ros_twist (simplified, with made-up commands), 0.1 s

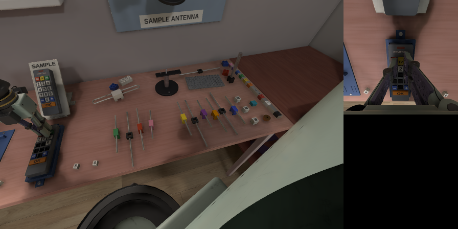R 715 166 57, 0 0 -100, -34 -94 0, 13. Base. Camera 218 -44 494, 51 -37 -78, -58 -81 0

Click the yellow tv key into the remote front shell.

twist: {linear: {x: 0.000, y: 0.000, z: 0.000}, angular: {x: -0.03, y: -0.04, z: 0.00}}
gripper: {position: 0.023}
cmd_vel: {linear: {x: 0.000, y: 0.000}, angular: {z: 0.00}}
